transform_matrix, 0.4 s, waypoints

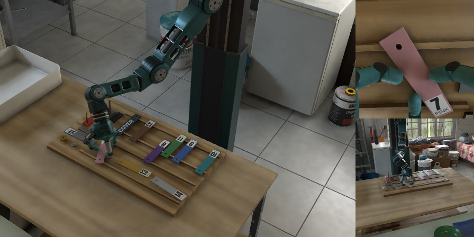R 578 -158 27, -1 0 -100, -60 -80 0, 39, tips 0 -27 136, 27 15 136, -22 13 136. Base. Camera 1652 707 1326, -69 -35 -64, -48 88 3
matrix: 0.798 -0.603 -0.007 0.578 -0.603 -0.798 -0.001 -0.158 -0.006 0.005 -1.000 0.027; gripper: 0.039; thumb: 0.000 -0.027 0.136; index: 0.027 0.015 0.136; middle: -0.022 0.013 0.136
base: 0.000 0.000 0.000

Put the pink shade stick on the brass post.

matrix: 0.798 -0.603 -0.008 0.577 -0.603 -0.798 0.000 -0.160 -0.007 0.005 -1.000 0.051; gripper: 0.023; thumb: 0.000 -0.024 0.135; index: 0.022 0.012 0.134; middle: -0.020 0.011 0.135
